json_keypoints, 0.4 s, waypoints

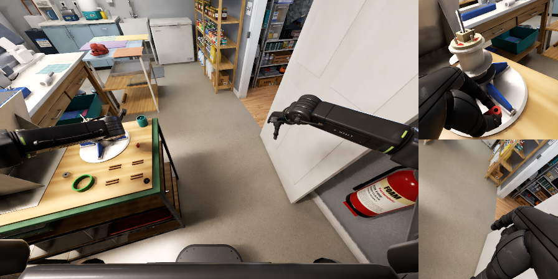R 575 -279 153, 0 0 -100, 100 0 0, 61, tips 13 -11 103, 12 89 104, 6 37 62, -8 34 56, -18 32 50. L 588 418 109, 50 -6 -87, -12 -99 0, 1, tips 13 -29 104, 14 -49 105, 5 -37 56, -8 -35 50, -18 -34 45. Base. Head 0 49. Camera 132 0 588, 66 0 -75, 0 -100 0
{"right": {"points": [575.1, -278.8, 273.4, 534.2, -279.0, 153.5, 615.5, -279.0, 153.3], "thumb": [12.9, -10.8, 103.2], "index": [12.2, 89.2, 103.7], "middle": [5.6, 36.9, 62.3], "ring": [-8.1, 33.6, 55.6], "little": [-18.0, 32.4, 49.6]}, "left": {"points": [528.1, 425.3, 213.2, 586.6, 407.8, 109.3, 589.1, 429.1, 109.4], "thumb": [12.7, -29.1, 104.2], "index": [13.7, -49.1, 105.1], "middle": [5.5, -37.2, 56.1], "ring": [-8.2, -34.7, 49.9], "little": [-18.4, -33.8, 45.0]}, "base": [0.0, 0.0, 0.000], "head": [-0.002, 0.848]}

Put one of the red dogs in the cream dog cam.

{"right": {"points": [575.0, -278.2, 273.5, 534.5, -278.4, 153.6, 615.1, -278.5, 153.5], "thumb": [13.0, -10.9, 103.3], "index": [12.2, 89.3, 104.0], "middle": [5.6, 36.9, 62.4], "ring": [-8.2, 34.0, 55.3], "little": [-17.7, 32.4, 49.1]}, "left": {"points": [498.0, 566.3, 297.8, 539.4, 521.3, 194.1, 551.7, 537.3, 194.0], "thumb": [13.5, -34.5, 102.5], "index": [14.3, -44.3, 103.7], "middle": [5.4, -37.1, 56.0], "ring": [-8.3, -34.9, 50.0], "little": [-18.1, -33.8, 45.4]}, "base": [0.0, -0.2, 0.000], "head": [0.000, 0.848]}
